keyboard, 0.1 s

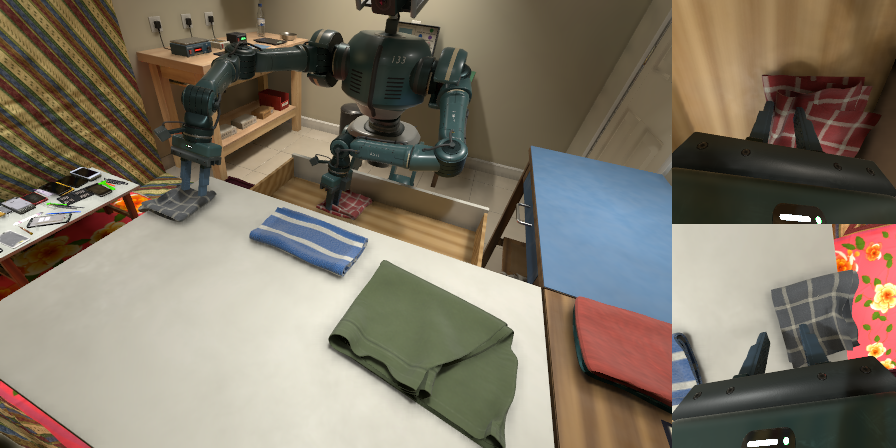R -324 450 677, -16 95 -28, -91 -3 41, 42. L 32 609 869, -8 100 -2, 59 7 81, 29. Base. Camera 1275, 4 62 78, 100 -7 0

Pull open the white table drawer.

L> x3
